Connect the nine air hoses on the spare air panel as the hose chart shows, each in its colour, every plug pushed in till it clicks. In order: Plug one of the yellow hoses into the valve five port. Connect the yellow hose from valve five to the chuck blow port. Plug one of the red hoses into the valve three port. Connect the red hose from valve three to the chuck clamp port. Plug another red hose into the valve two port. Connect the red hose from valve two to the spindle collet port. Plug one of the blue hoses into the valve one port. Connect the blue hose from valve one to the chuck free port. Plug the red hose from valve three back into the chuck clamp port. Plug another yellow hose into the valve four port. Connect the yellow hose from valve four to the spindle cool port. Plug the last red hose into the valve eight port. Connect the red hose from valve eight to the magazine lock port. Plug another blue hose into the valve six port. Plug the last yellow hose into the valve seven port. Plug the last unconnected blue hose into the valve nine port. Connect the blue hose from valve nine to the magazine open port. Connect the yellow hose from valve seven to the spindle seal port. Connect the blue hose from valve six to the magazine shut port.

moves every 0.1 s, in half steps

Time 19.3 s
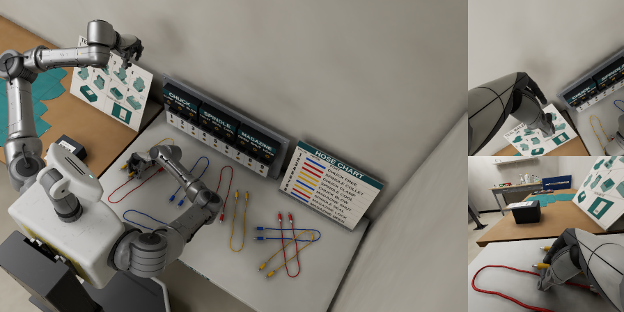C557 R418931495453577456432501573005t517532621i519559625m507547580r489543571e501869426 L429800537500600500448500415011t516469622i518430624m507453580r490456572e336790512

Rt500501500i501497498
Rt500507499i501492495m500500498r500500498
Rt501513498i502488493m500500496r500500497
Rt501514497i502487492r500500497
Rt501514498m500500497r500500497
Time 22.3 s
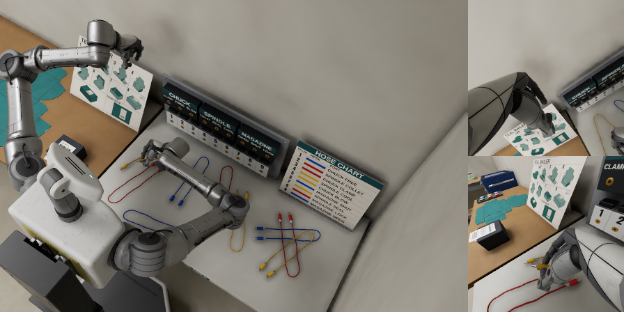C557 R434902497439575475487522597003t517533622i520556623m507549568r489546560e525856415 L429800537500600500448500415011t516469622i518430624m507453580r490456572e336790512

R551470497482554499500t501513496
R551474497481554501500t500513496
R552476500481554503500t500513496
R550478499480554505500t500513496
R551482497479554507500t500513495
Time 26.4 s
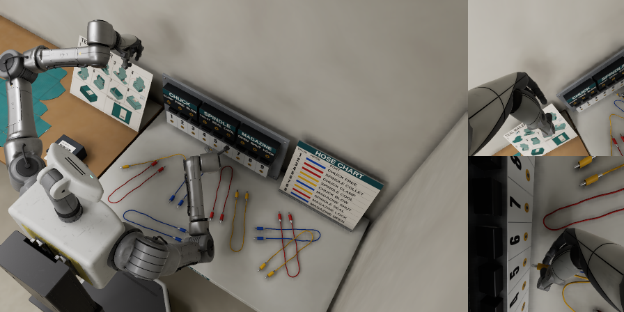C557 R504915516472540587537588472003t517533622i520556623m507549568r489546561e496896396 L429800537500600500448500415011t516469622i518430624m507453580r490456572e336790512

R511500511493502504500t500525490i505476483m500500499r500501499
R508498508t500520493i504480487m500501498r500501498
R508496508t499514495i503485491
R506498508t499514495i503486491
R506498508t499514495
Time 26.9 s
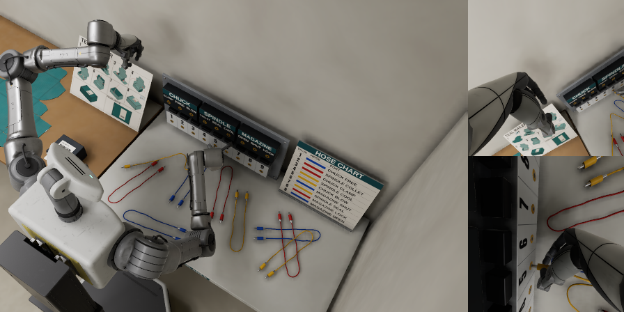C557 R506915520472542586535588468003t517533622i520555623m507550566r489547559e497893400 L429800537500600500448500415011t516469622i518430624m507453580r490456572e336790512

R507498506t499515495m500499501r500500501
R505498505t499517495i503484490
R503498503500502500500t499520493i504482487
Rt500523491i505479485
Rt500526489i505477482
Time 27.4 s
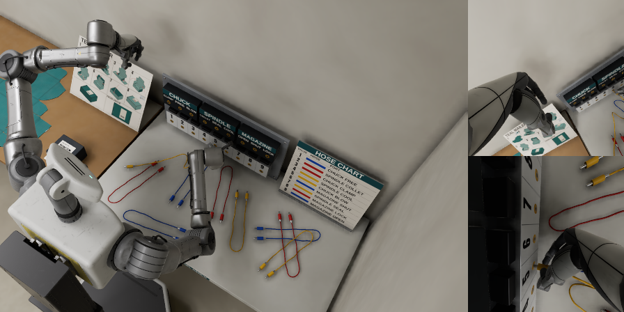C557 R506915521472542586535588468003t517533622i520555623m507549567r489547560e497893401 L429800537500600500448500415011t516469622i518430624m507453580r490456572e336790512

Rt501528488i506475480
Rt501531486i506473477
Rt501531486
Rt501530486
Rt501530486
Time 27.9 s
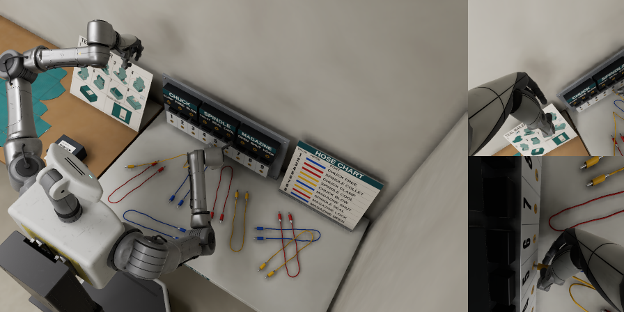C557 R506915521472542586535588468003t517533622i520555623m507549567r489547560e497893401 L429800537500600500448500415011t516469622i518430624m507453580r490456572e336790512

Rt501530486
Rt501530486
Rt501530486
R504500501t501530486
R506500502t501530486
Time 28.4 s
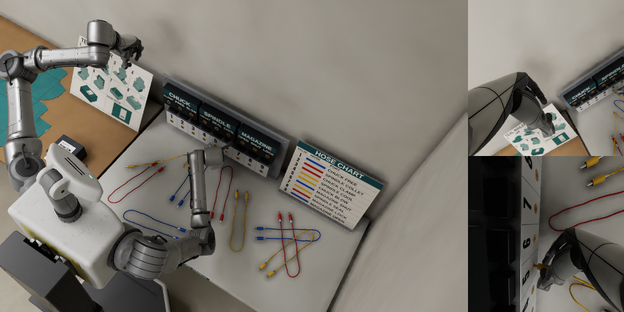C557 R506915521472542586535588468003t517533622i520555623m507549567r489547560e497893401 L429800537500600500448500415011t516469622i518430624m507453580r490456572e336790512

R509498505t501530486
R511498507t501530486
R510498509t500530486
R511498511t500530486e511486513
R515500514t500530486
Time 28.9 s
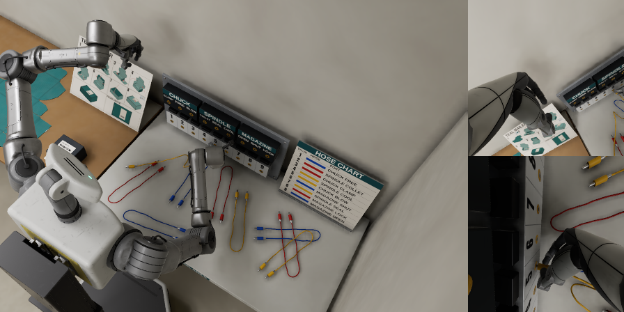C557 R507915522472542586535588468002t517533622i520555623m507549567r489547560e497892402 L429800536500600500448500415011t516469622i518430624m507453580r490456572e336790512

R515500514t503530486i506473479
R516500517t503531486
R513500514t503531486
R514500516t503531486
Rt503531486
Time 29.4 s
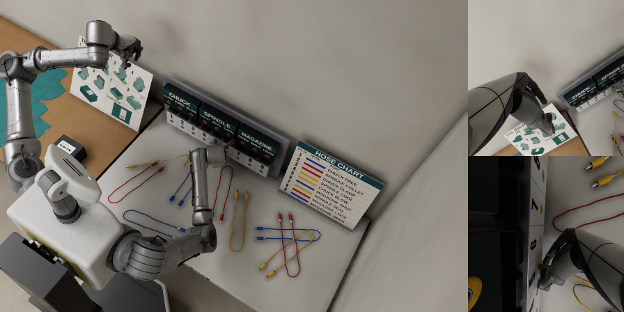C557 R508915523472542586535588468003t517533622i520555623m507549567r489547560e498890404 L429800536500600500448500415011t516469622i518430624m507453580r490456572e336790512

Rt503531486
Rt503531486
Rt503531486
Rt503529487i506474480
R509500511t501515495i503486492
R507500506t500500501i500499500
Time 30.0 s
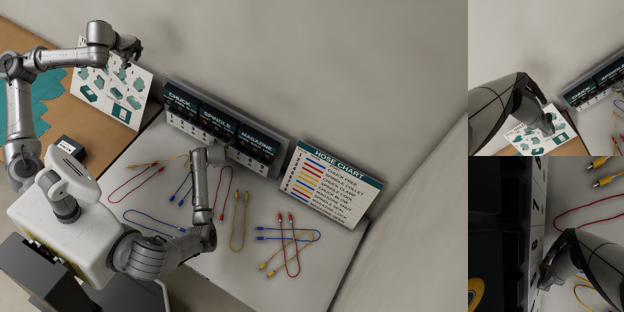C557 R508915523472542586535588469003t517533622i520555623m507549567r489547560e498890404 L429800536500600500448500415011t516469622i518430624m507453580r490456572e336790512

R505500504t500499500i500501500
R502500501500500500500
Rt500499500i500502501
Rt500499500i500503501
Rt499495500i499508501m500500501r500499501
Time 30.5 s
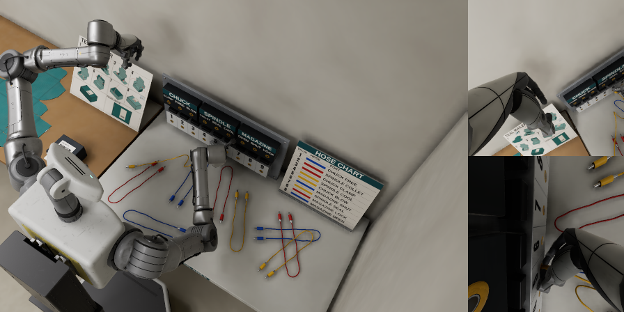C557 R509915524472542587535588469006t516530622i520556623m507549567r489547560e498890404 L429800537500600500448500415011t516469622i518430624m507453580r490456572e336790512

Rt499493500i498514500m500499505r500498505
R504494487t499495500i497517500m500498508r500499505
R509484467i498509500m500498508r500499506
R509476444t500500501i500501500m500500507r500499506
R504472426t500502500e494528455
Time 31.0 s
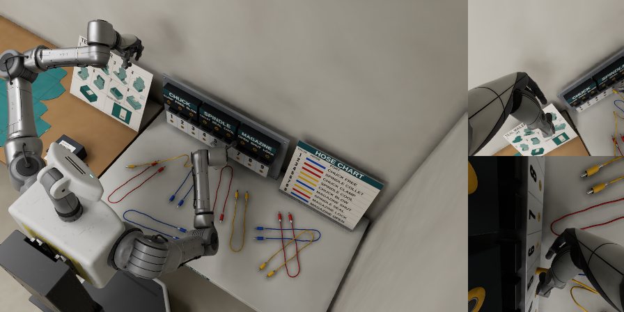C557 R510912518473542587535588468019t515524622i518572623m507546577r489545568e499892399 L429801537500600499448500415011t516469622i518430624m507453580r490456572e336790512

R490474410500498500500t500503500i500498500m500501503r500499503e478538444
R470480398499494498500t501503500r500499502
R452484412498480493500t501503500
R442486440494464486500t500503500
R439488473493452479500t500503500
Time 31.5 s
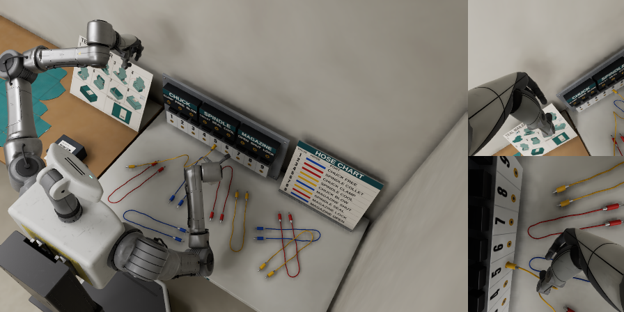C557 R502907496464546582544585472014t516529622i518571623m507547580r489543571e496900384 L429800537500600500448500415011t516469622i518430624m507453580r490456572e336790512

R442490499494446476500e541478509
R445492510496444476500t500502500
R447492512498444477500
R447492510502446478500
R447492510504446476500
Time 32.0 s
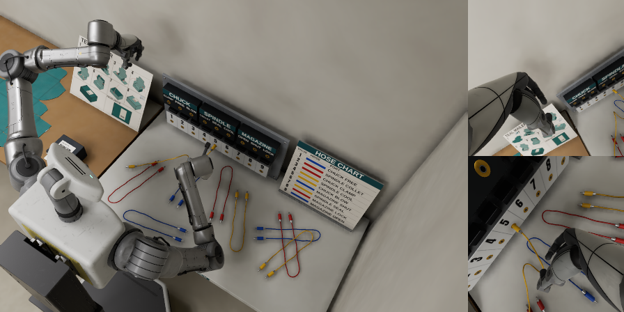C557 R486906497442558557570572498012t516531622i518571623m507547580r489543571e505895388 L429801537500600500448500415011t516469622i518430624m507453580r490456572e336790512

R445494512506446477500
R444494514510446478500e525474521
R445496512512448478500
R445498510514448481500
R443500511515448481500
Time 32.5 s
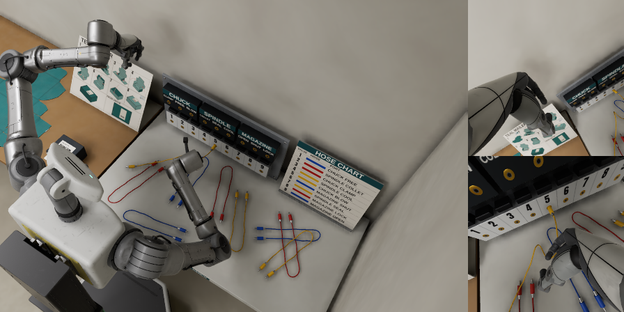C557 R471906500434568532574554539012t517531622i518571623m507547580r489543571e510889393 L429800537500600500448500415011t516469622i518430624m507453580r490456572e336790512

R443500511517446482500
R443502509519446484500
R443504509520448487500
R443506511522448489500e510482517
R443506511524448490500e510482517
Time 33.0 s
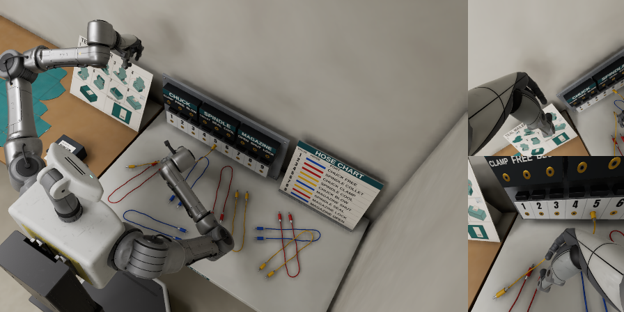C557 R456908502434574511552535578012t517531622i518571623m507547580r489543571e512885398 L429800537500600500448500415011t516469622i518430624m507453580r490456572e336790512

R445508510525448492500e507484519
R443510509526448495500e505486520
R442508509525448499500
R442510509527448501500
R439518510526450503500
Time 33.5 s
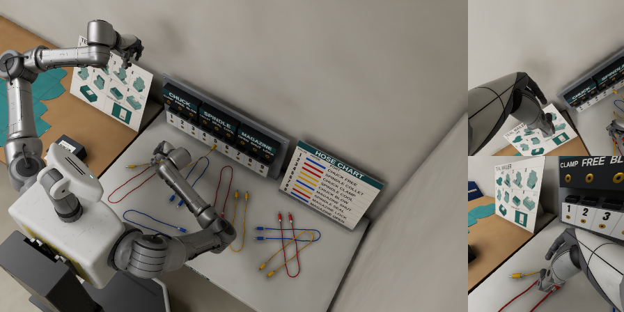C557 R441911505436577496509513599012t517531622i518571623m507547580r489543571e514880404 L429800537500600500448500415011t516469622i518430624m507453580r490456572e336790512

R436532507524454504500
R443540503517466505500
R455544498510482503500
R474532495
R489514495
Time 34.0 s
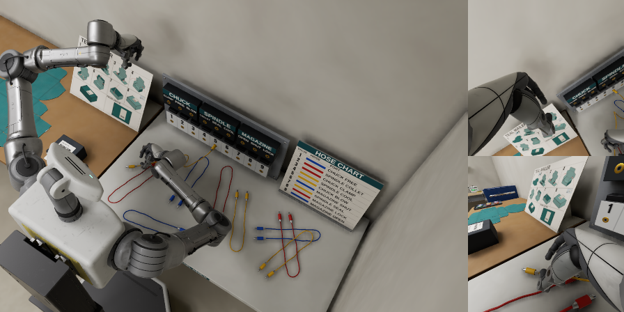C557 R428921506437577489484500599012t517531622i518571623m507547580r489543571e509880409 L429801537500600500448500415011t516469622i518430624m507453580r490456572e336790512

hold
R501498498
hold
R488506497
R471518492
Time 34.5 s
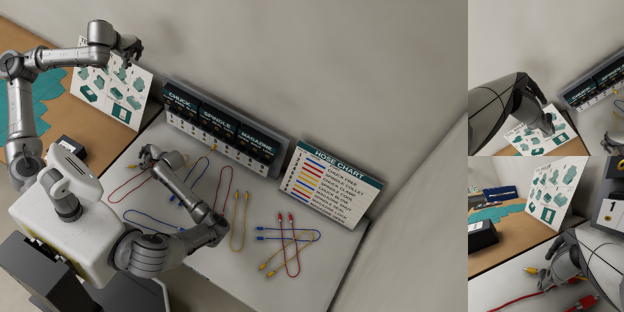C557 R426922506436577489484500599012t517531622i518571623m507547580r489543571e508881409 L429800537500600500448500415011t516469622i518430624m507453580r490456572e336790512

R459530491
R457536490502502501500
R465536492
R477532492
R489520495
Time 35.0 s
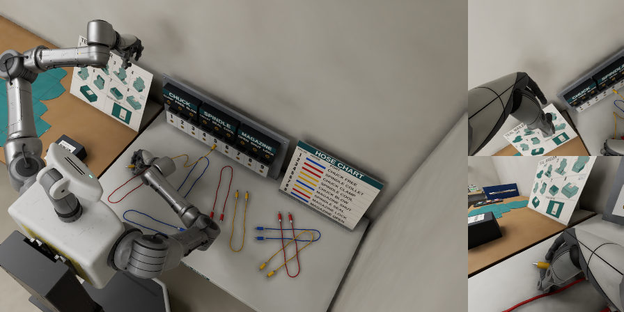C557 R417931504436576490485500599011t517532622i518571623m507547580r489543571e500887408 L429800537500600500448500415011t516469622i518430624m507453580r490456572e336790512

R497508497
hold
Rt500499501
hold
Rt500503501i500497501
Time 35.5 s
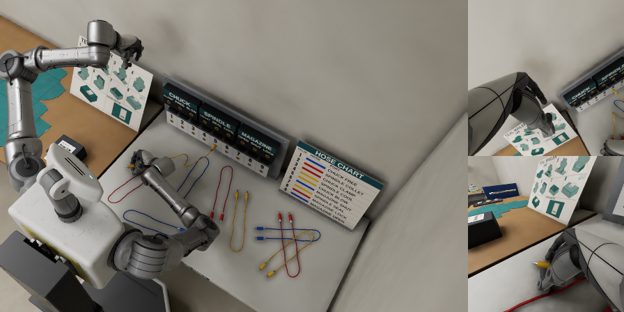C557 R417931504436577490485500599011t517532621i518570623m507547580r489543571e499887408 L429800537500600500448500415011t516469622i518430624m507453580r490456572e336790512

Ri500496501
Rt501504501i501496501
Rt501504500i501495500
Rt501504500i501495500
Ri500495500
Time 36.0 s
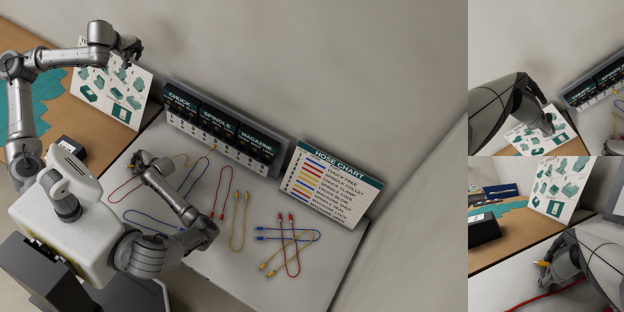C557 R417931504436577491485500599003t517536622i519564624m507547580r489543571e499887408 L429800537500600500448500415011t516469622i518430624m507453580r490456572e336790512

Rt500499501i500499500
Rt500505499i500494497m500500499r500500499
Rt501511497i502489494m500500496r500500497
Rt501515495i502486492r500500497
Rt501514496i502487494m500500497r500500497
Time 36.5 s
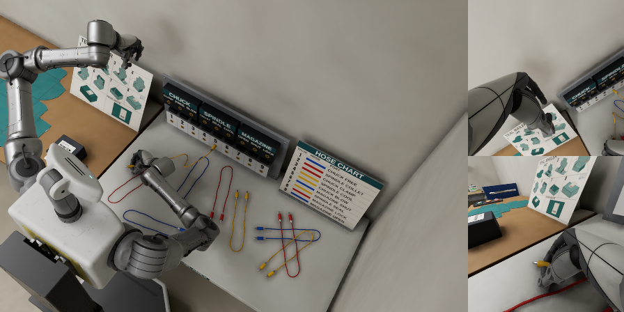C557 R417931504436577490485500599001t517537621i519561622m507547576r489544568e499887408 L429800537500600500448500415011t516469622i518430624m507453580r490456572e336790512

Rt501514496m500500497r500500497
Rt501514496m500500497r500500497
Rt501514496m500500497r500500497
Rt501514496m500500497r500501497
Rt501514496m500500497r500501497
R504488499498504499500t501514496m500500497r500501497
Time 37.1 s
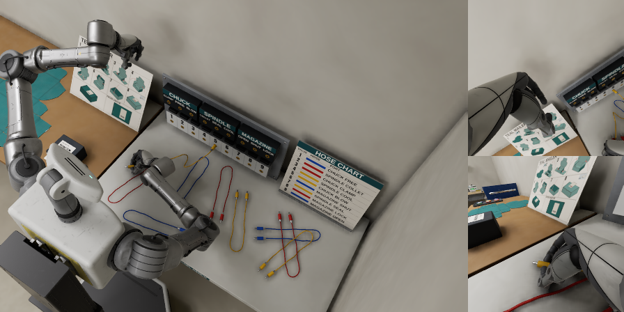C557 R417931504436577490485500599001t517537621i519561623m507547571r489544563e499887408 L429800537500600500448500415011t516469622i518430624m507453580r490456572e336790512

R510464501496510501500t501514496m500500497
R517436505490518499500t501512496i502489494m500501498r500501498
R527416507480526499500t501510496i502491495m500501498e513480514
R536410512471532500500t501512496i502489494r500502499
R541418516464536503500t501513495i502488493
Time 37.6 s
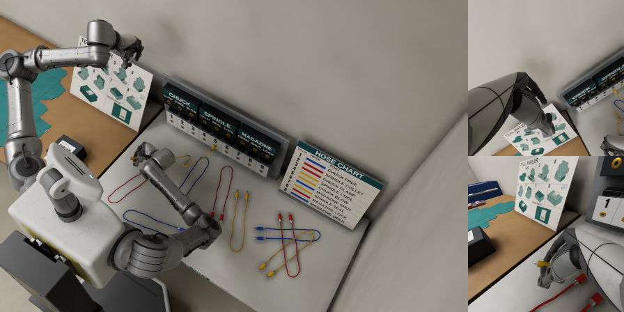C557 R422915506435575492503514599002t517537622i519561623m507548567r489546560e501885409 L429800537500600500448500415011t516469622i518430624m507453580r490456572e336790512

R545430517460538503500t501514495i502487493
R545442517457538507500t501514495
R545448517458538509500t501514495
R546450515459538512500t501514495
R546450513461540514500t501514495
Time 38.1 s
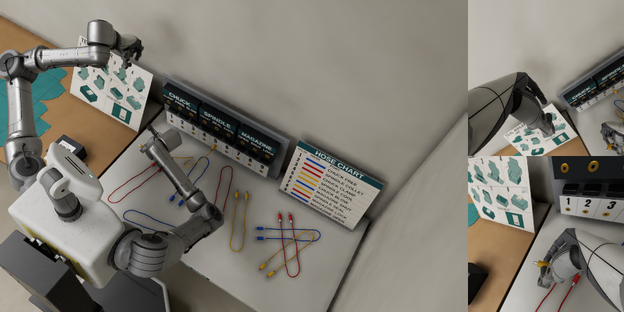C557 R434900511426566490533549581001t518537622i519561623m507548567r489547560e502878417 L429801537500600500448500415011t516469622i518430624m507453580r490456572e336790512

R547452511464542517500t501514495
R545458508468546518500t501514495
R544460506474548518500t501514495
R542462505478550519500t501514495e507498498
R541466503483550518500t501514495
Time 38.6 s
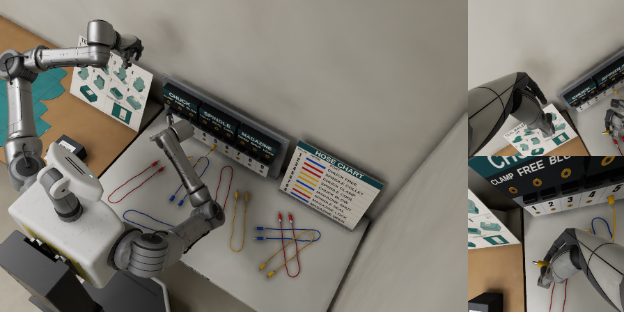C557 R445889515415552508549574546001t518537622i519561623m507548567r489547560e503876419 L429800537500600500448500415011t516469622i518430624m507453580r490456572e336790512

R539470502485552517500t501514495
R535474499490554514500t501514495
R532476498492556512500t501514495
R532478498495556511500t501514495e489520487
R530480498497556510500t501514495e499510489
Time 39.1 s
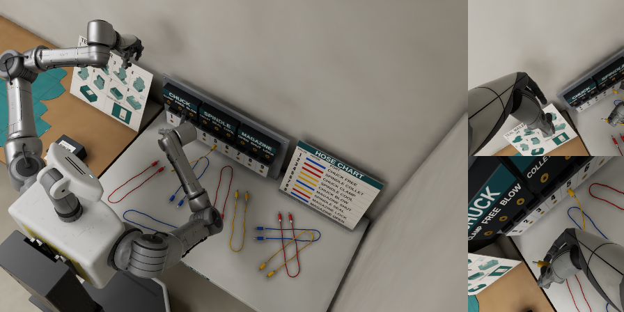C557 R455883517422543545554584513001t518537622i519561623m507548567r489547560e502880415 L429800537500600500448500415011t516469622i518430624m507453580r490456572e336790512

R527482499500556508500t501514495e500506492
R525484499500556506500t501514495e487510496
R523482498500558506500t501514495e472516503
R526484503500558506500t501514495e460516510
R530488512502556507500t501514495e427526515
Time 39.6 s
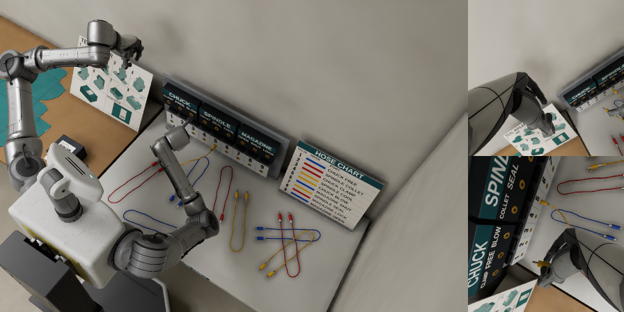C557 R463878519452539578547587486001t518537622i519561623m507548567r489547560e497884414 L429800537500600500448500415011t516469622i518430624m507453580r490456572e336790512

R536500529501546504500t501514495e409524521
R540514544501532502500t501514495e435506524
R540522550500518500500t501514495
R535522547t501514495
R523514529t501514495
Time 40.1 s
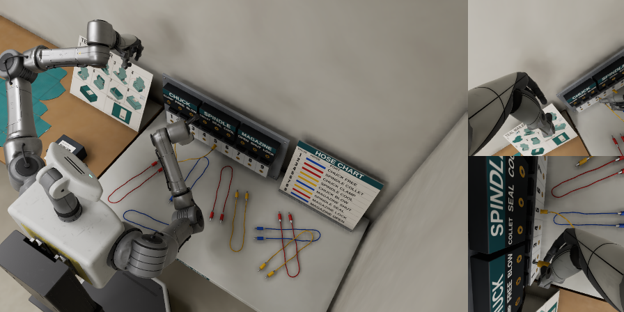C557 R474881530472538588540588475001t518537622i519561623m507548567r489547560e485885419 L429801537500600500448500415011t516469622i518430624m507453580r490456572e336790512

R509506511502500501500t501514495
Rt501514495
Rt501510497i502491496
Rt500506499i501495498
hold
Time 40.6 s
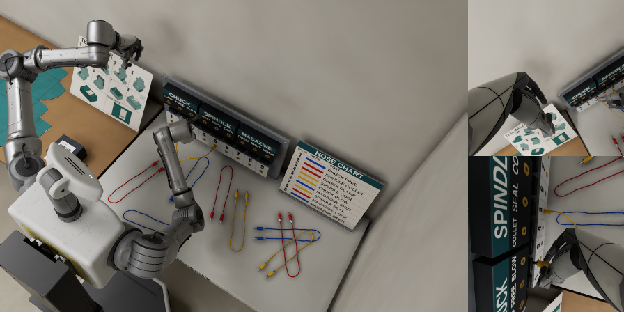C557 R475882532472537589540589476002t517537622i519561623m507548567r489547560e485885419 L429800537500600500448500415011t516469622i518430624m507453580r490456572e336790512

Ri501494497
Rt501507498
hold
hold
hold
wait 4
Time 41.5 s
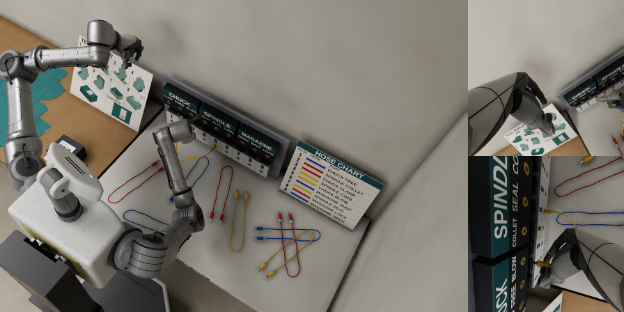C557 R475882532472537588540588476002t517537622i519562623m507548567r489547560e485885419 L429800537500600500448500415011t516469622i518430624m507453580r490456572e336790512

hold
R503496503
R506494508498498499500t501510496i502490495m500500501r500499501
R508492510498498501500t501514494i502487493
R509492511t501514494
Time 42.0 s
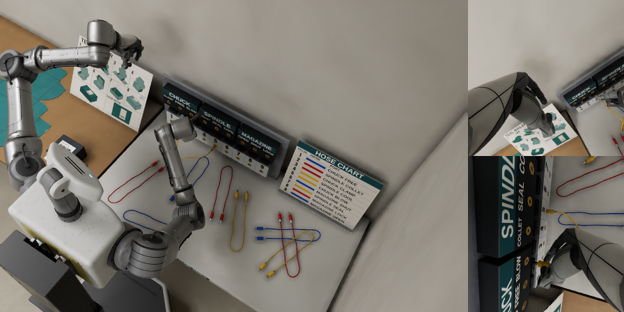C557 R476882534471538588539588475002t518537622i519561623m507548568r489546561e486883421 L429800537500600500448500415011t516469622i518430624m507453580r490456572e336790512

R509494511t502514495i503487493
R508496508t502514495r500501499
R507498506t501514495
R507498506t501514495m500500499
R507496506
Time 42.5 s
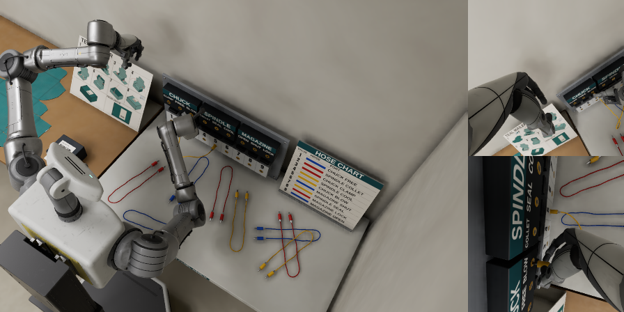C557 R478882537471538588539588475001t518538621i521561623m507548568r489547560e486881423 L429800537500600500448500415011t516469622i518430624m507453580r490456572e336790512

R507496506
Rt502515495i501485492
Rt502518493i501482490
Rt503521492i503479488
Rt503523489i502477485
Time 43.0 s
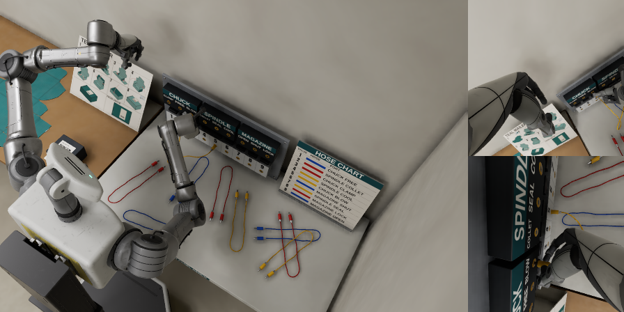C557 R478881538471538588539588475000t518538622i520561623m507548567r489547560e486880423 L429800537500600500448500415011t516469622i518430624m507453580r490456572e336790512

Rt504526488i504474483
Rt504529485i506473481
R502498501t504529486
R503498503t504529486
R507496504t504529486
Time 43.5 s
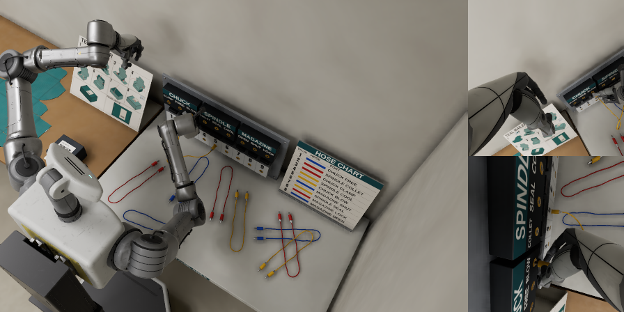C557 R478881538471538588539588475000t518539622i519561623m507548567r489547560e486880424 L429800537500600500448500415011t516469622i518430624m507453580r490456572e336790512

R510496509t504529486
R510498509t504529485e510488509
R509498511t504529486
R511498513t504529486
R512498516t504529486i506473482
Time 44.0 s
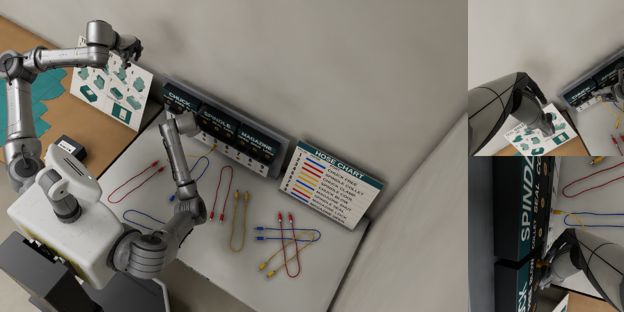C557 R479881540471538588539588475000t518539621i519561623m507548567r489547560e487879425 L429800536500600500448500415011t516469622i518430624m507453580r490456572e336790512

R512500516t503529486
R511498513t503529486
R513498514t503529486
Rt503529486
Rt503529486
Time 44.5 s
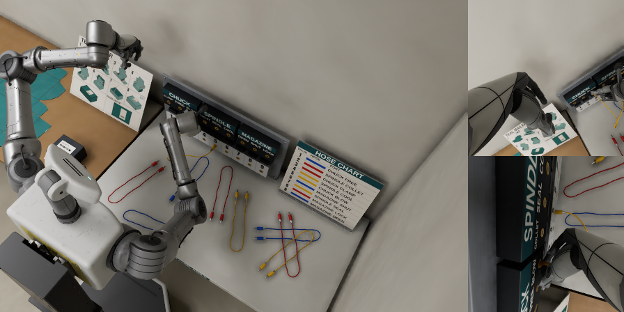C557 R480881540471538588539588475000t518538621i519561623m507548567r489547560e488878425 L429800536500600500448500415011t516469622i518430624m507453580r490456572e336790512

R511498513t503529486
Rt503529486
Rt502522490i504479487 L504504499
R508498508t501508498i502492497 L507526496499496496500
R505498504t500499500i500500501 L512554493501494490500
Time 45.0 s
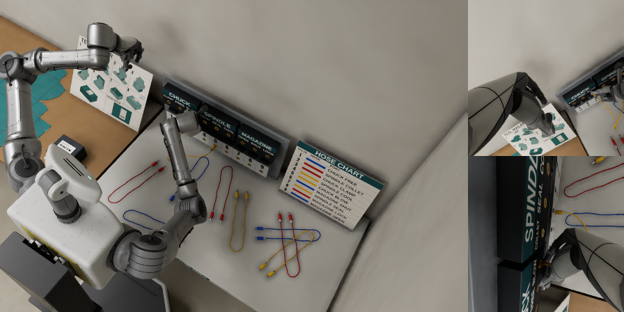C557 R480881541471538588539588475001t518538621i520561623m507548567r489547560e488878425 L430804536502600500449501414011t516469622i518430624m507453580r490456572e336791512

R503498503i499500500 L516588486502488484500
Rt500499500i499501500 L518610478501486480500
R497498497i500501500 L518622472504484476500
Rt500498500i500503500 L520624472505482474500
Rt499494500i499508500m500499504r500498503 L521626470505480474500
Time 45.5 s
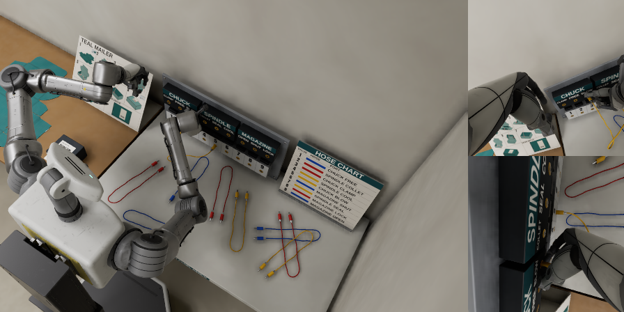C557 R480881541471538588539588475005t517535621i519564623m507548567r489547560e488878426 L436834532521598505463512408011t516469622i518430624m507453580r490456572e330810513

R502498494t499493500i499509500m500499506r500497507 L522628467504476476500e504602499
R508490477t499497501i499506501m499500507r500497507 L519626462504472478500
R512482456t500500501i500501501m499500507r500499506 L517624455503468480500
R508474432m500500506r500500504e517520467 L512622447501462480500
R501474415i500499500r500500503e516528459 L508620442500458479500
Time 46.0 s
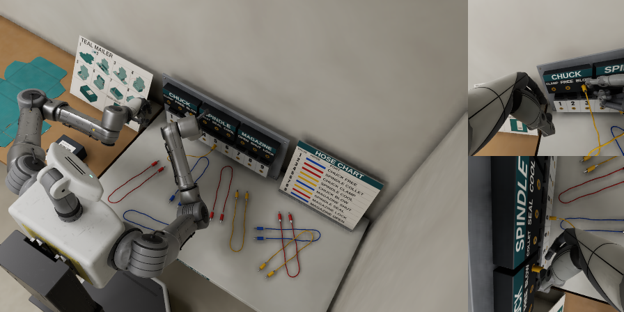C557 R482877531471538588539588475012t516531622i518571624m507547578r489544570e490881421 L440866522537591515494519402011t516469622i518430624m507453580r490456572e335839511

R487480397m500500502r500500502e506538450 L504618435496452478500
R480490385499498498500e499546442 L501616430494450478500
R496504379497494495500m500500501e511546430 L497610427494448478500
R520516383496492493500e524542421 L499600427494450478500e553640415
R529520410496492493500e527530433 L504574441497462482500e542678354
